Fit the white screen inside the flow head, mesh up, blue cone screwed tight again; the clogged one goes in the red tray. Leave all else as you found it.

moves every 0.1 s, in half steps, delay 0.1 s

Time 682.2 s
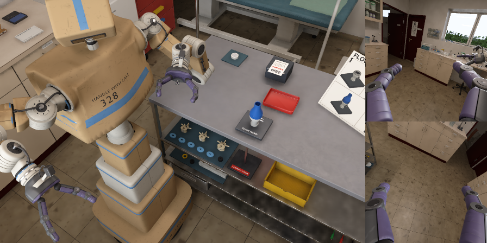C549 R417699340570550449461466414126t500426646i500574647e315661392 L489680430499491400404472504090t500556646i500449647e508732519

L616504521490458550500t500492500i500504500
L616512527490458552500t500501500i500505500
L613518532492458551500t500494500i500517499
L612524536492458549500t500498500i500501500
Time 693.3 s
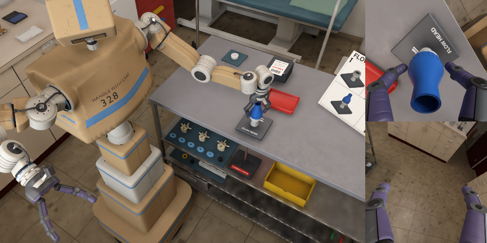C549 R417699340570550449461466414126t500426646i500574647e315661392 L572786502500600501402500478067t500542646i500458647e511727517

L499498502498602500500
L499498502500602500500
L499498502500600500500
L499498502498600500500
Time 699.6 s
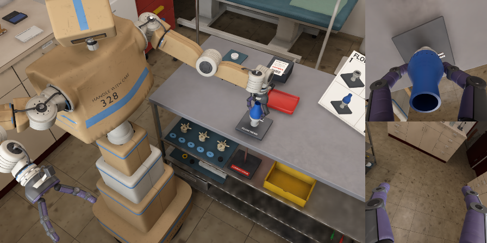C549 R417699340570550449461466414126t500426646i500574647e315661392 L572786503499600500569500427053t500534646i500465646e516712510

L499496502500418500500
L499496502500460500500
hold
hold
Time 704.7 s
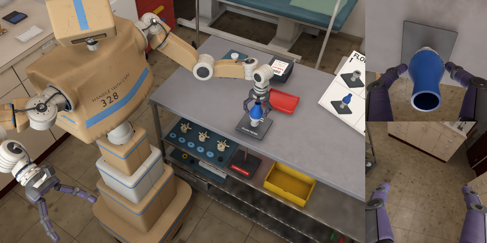C549 R417699340570550449461466414126t500426646i500574647e315661392 L571785503500600500594500466067t500542646i500458647e511731525

Lt500495500i500505500
hold
Lt500495500i500505500
Lt500495500i500505500
Lt500501500i500505500
Lt500499500i500501500
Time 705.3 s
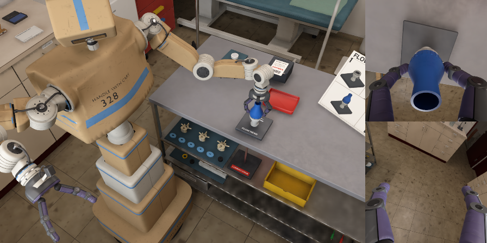C549 R417699340570550449461466414126t500426646i500574647e315661392 L571785503500600500594500466057t500538646i500464647e511731525

Lt500490498i500513497
Lt500480496i500526493
Lt500475493i500535488
Li500534489
L499496502500476500500t500475493i500535488
L497496503500432500500
L497496503500402500500
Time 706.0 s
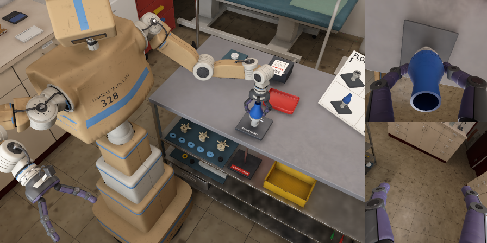C549 R417699340570550449461466414126t500426646i500574647e315661392 L572785503500600500596500473053t500535646i500465646e511731525

L499496502500394500500
L497496503500392500500
L497496503500392500500
L499496502502392500500
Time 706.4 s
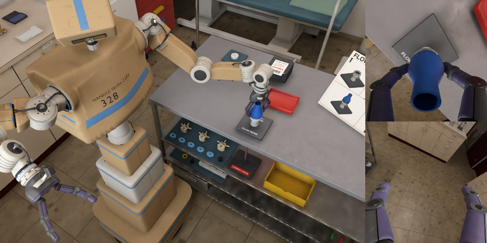C549 R417699340570550449461466414126t500426646i500574647e315661392 L572785503500600499587500549053t500535646i500466646e508734524

L496496501502392500500
L497496503500392500500
L499496502500390500500
L499496502500394500500
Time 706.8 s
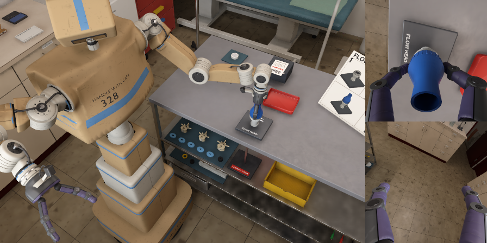C549 R417699340570550449461466414126t500426646i500574647e315661392 L572785503500600500523500597053t500535646i500466646e507735524

L496496501500392500500
L496496501500392500500
L499496502500390500500
L498496500500392500500e511480487
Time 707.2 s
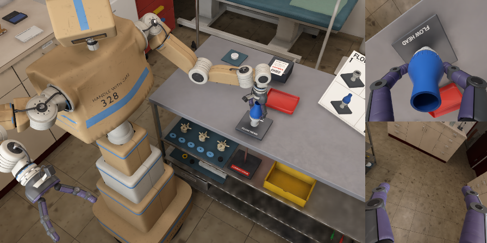C549 R417699340570550449461466414126t500426646i500574647e315661392 L572785503500600500445500583053t500535646i500465646e507734523

L498496500500394500500
L498496500500394500500
L498496500500394500500
L498496500500394500500
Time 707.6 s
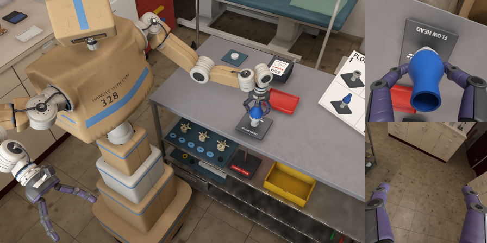C549 R417699340570550449461466414126t500426646i500574647e315661392 L572785503500600500401500516053t500535646i500465646e509731521

L499496502500392502500
L499496502500392502500
L498496500500392500500
L498496500502392500500
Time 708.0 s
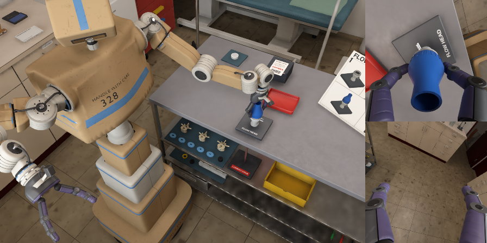C549 R417699340570550449461466414126t500426646i500574647e315661392 L572785503499600500421500439053t500535646i500466646e512725517

L499496502500392500500
L499496502500394500500
L499496502500390500500
L499496502500390500500
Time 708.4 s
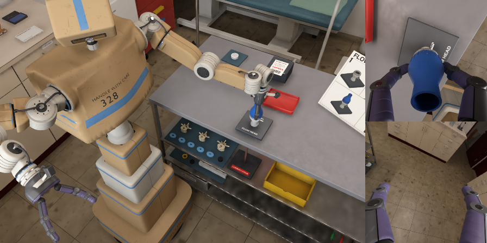C549 R417699340570550449461466414126t500426646i500574647e315661392 L572785503500600500490500400053t500535646i500466646e514718512

L499496502500390500500
L499494502500396500500
L499494502500396500500
L499492502500408500500
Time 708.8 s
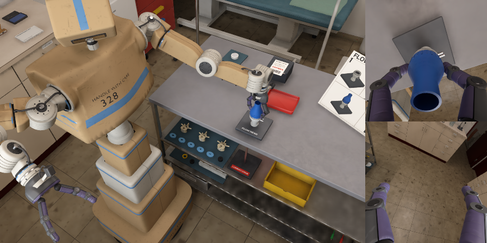C549 R417699340570550449461466414126t500426646i500574647e315661392 L572785503500600500567500426053t500535646i500466646e516713510

L497492503500420500500
L497492503500448500500
L497496503500478500500
hold
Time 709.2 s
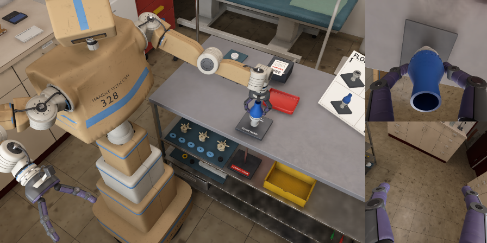C549 R417699340570550449461466414126t500426646i500574647e315661392 L572784503500600500597500474053t500535646i500466646e517710510

L499498502
hold
hold
Le496512501
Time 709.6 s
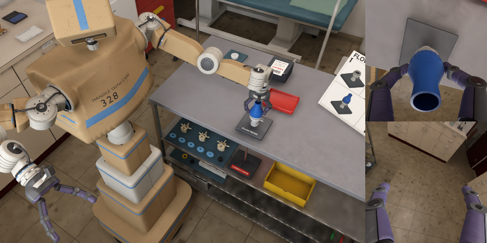C549 R417699340570550449461466414126t500426646i500574647e315661392 L572784503500600500597500476053t500535646i500466646e517709510

Le491528504
Le490536509
Le489538513
Le490540519
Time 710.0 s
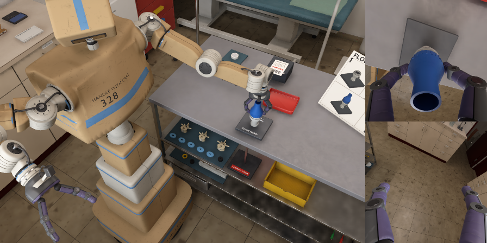C549 R417699340570550449461466414126t500426646i500574647e315661392 L572784503500600500597500476053t500535646i500466646e515714510

Le489540523
L498484507498504500500
L497464513498512499500e503514528
L497462532499520496500e503528553
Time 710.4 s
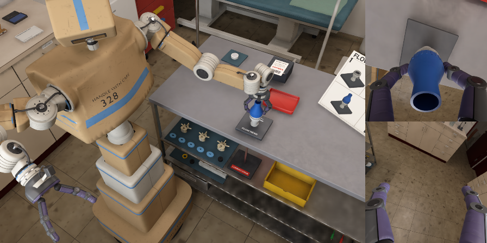C549 R417699340570550449461466414126t500426646i500574647e315661392 L571783503500600500597500475053t500535646i500466646e513721515

L495474555499526494500e495546580
L491484570497530495500e477564592
L489488587498534492500e462568588
L491492605501536489500e458556574
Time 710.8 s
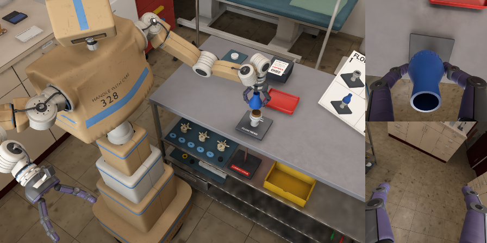C549 R417699340570550449462466414126t500426646i500574647e315661392 L570777515504600499589496454053t500535646i500466646e509735536

L493504613503540489500
L493520607506546490500
L494548586507552496500
L495574563507554504500
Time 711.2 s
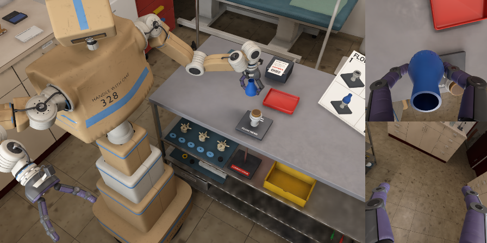C549 R417699340570550449461466414126t500426646i500574647e315661392 L569778535511599499572491431053t500535646i500466646e502742545

L497590538506552509500
L500590516505548511500
L501576504502538510500
L500556498501526506500
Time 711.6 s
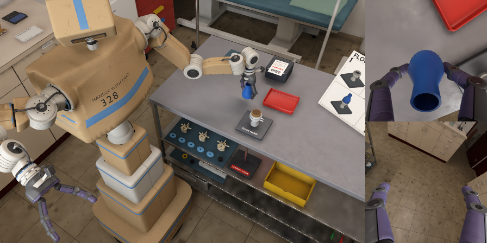C549 R417699340570550449461466414126t500426646i500574647e315661392 L568797545504600499541498409053t500535646i500466646e500744542

L500536498501518504500
L498526499500514502500
L500514500500508500500
hold
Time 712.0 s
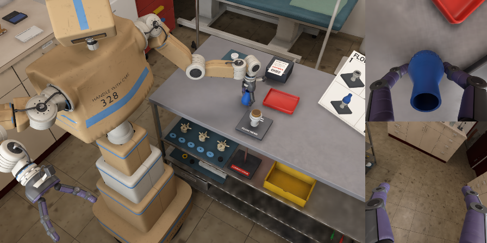C549 R417699340570550449461466414126t500426646i500574647e315661392 L568807544500600500526500403053t500535646i500466646e502742539

L498498500
hold
Lt500480495i500529492
Lt500492499i500511498
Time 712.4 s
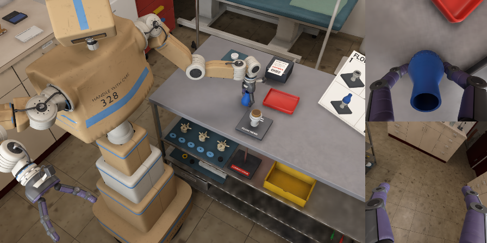C549 R417699340570550449461466414126t500426646i500574647e315661392 L568807544500600500525500403053t500535646i500465646e502742539

L498496500500498500500t500501500i500499500
Lt500503500i500497500
L499494502500502500500t500505500i500496500
L499476502499504496500t500510500i500491500
L499454502500504492500t500508500
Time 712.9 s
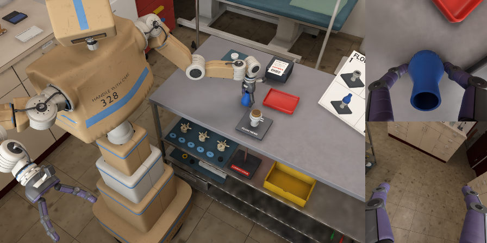C549 R417699340570550449461466414126t500426646i500574647e315661392 L568807544500600500525500403060t500538646i500462646e502743539

L498428500501506487500t500504500i500495500
L498406499502510483500
L494394493501512479500
L492394483501516477500
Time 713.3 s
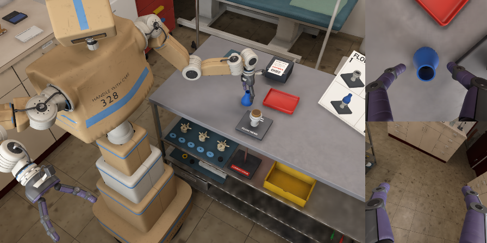C549 R417699340570550449461466414126t500426646i500574647e315661392 L568790544512599501519498402074t500546646i500455646e496747545

L489410457501524471500
L487430429502530467500
L483458407499534463500
L481486398499536463500
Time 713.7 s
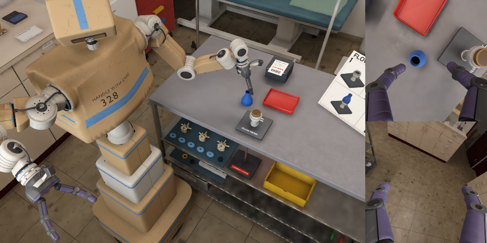C549 R417699340570550449461466414126t500426646i500574647e315661392 L567773535531595498503498400074t500545646i500455646e492750546

L481506400497534464500
L483516407496530466500
L487516429495524472500
L490512451495518481500
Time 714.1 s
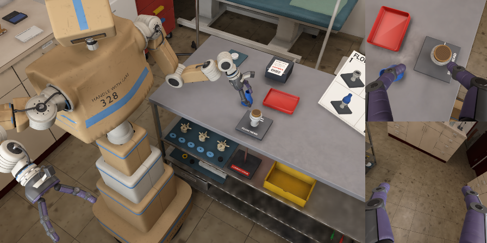C549 R417699340570550449461466414126t500426646i500574647e315661392 L564773513554583487477499403074t500545646i500455646e478756540

L496506474
L498500492499502496500
hold
hold
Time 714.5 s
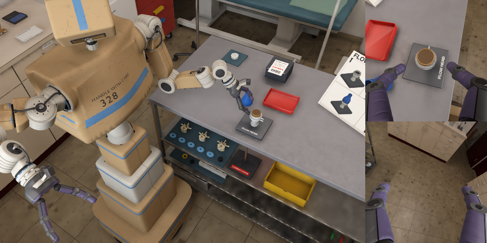C549 R417699340570550449461466414126t500426646i500574647e315661392 L563775505559578481469500405074t500545646i500455646e471758535

L508510500t500495500i500505500
L516520498
L522528497t500495500i500505500
L526532496t500495500i500505500
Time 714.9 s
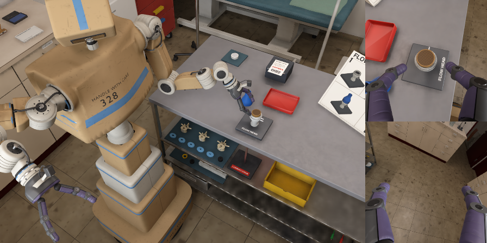C549 R417699340570550449461466414126t500426646i500574647e315661392 L565777505560578481469500405067t500542646i500458646e471758531

L522528497t500499500i500501500e503496477
L514520499t500494499i500510499e501498489
L510512500t500498500i500503500e502498491
L508508500t500491499i500512498e502498493
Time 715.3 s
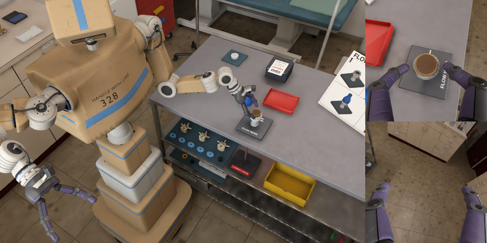C549 R417699340570550449461466414126t500426646i500574647e315661392 L569784503559578481469500405058t500538646i500463646e471757526

Lt500500501i500498501e501498498
Li500497501
hold
hold
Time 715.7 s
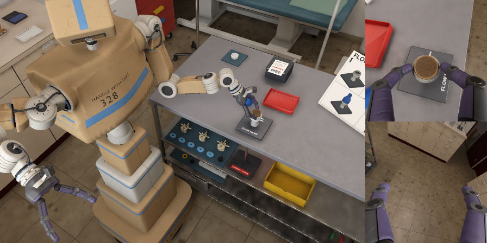C549 R417699340570550449461466414126t500426646i500574647e315661392 L571785503560578481469500405051t500534646i500467646e471756525

Lt500495500i500505500
hold
Lt500494500i500505500
Lt500494500i500505500
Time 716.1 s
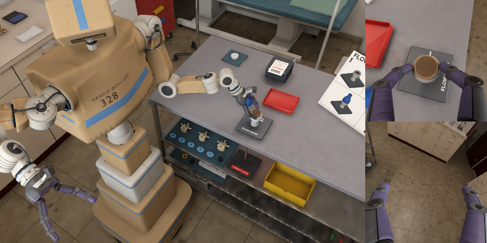C549 R417699340570550449461466414126t500426646i500574647e315661392 L570785503560578481469500405046t500531646i500469647e471756525

Lt500494500i500505500
Lt500494500i500505500
Lt500497499i500504499
Lt500493497i500511497
Lt500489496i500517495
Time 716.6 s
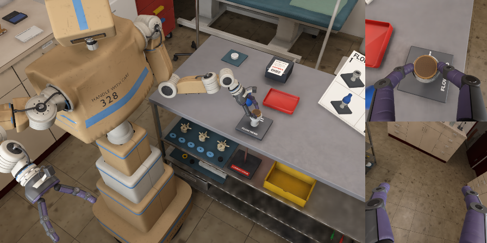C549 R417699340570550449461466414126t500426646i500574647e315661392 L570785503560578481469500405039t500527647i500471647e471756525

Lt500488496i500517495
L501494504t500488497i500517495
L501474506
L507454513500498498500
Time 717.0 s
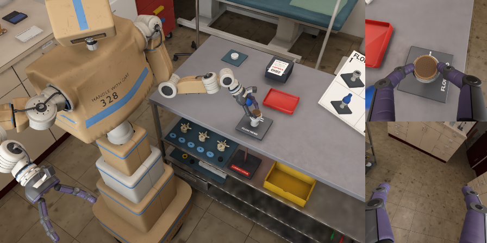C549 R417699340570550449461466414126t500426646i500574647e315661392 L571785503560578481469500405037t500526646i500473646e472756525

L534460537499490494500
L563478563496482493500
L577500578496478491500
L580516583498478490500e542484496
